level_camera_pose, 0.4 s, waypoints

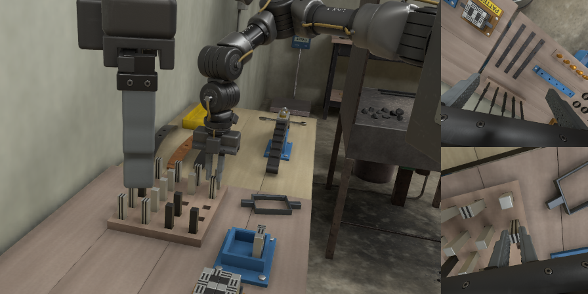R 18 456 963, 0 100 0, 97 0 -24, 16. L -59 130 334, 0 100 0, 16 0 -99, 110. Base. Camera 537, 3 36 93, 100 -8 0
R505614491500600500597500476016 L485533333500600500516500401110 B500500500

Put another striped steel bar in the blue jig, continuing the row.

R505610491500600500597500477012 B501500500
